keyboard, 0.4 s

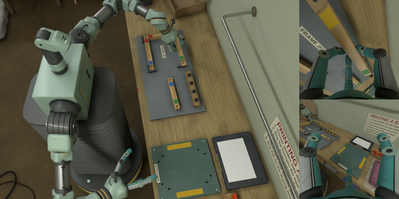R -101 1061 321, 74 25 62, 52 38 -77, 142, tips 0 -82 147, 71 41 147, -71 41 147. L 77 1243 1080, 40 92 1, 90 -40 16, 23, tips 0 27 147, 13 -9 143, -13 -9 143. Base. Camera 1347, -5 86 51, 100 6 0

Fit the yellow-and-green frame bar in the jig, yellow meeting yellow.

L> a3 f37 w44 k1 e1 j13 x15
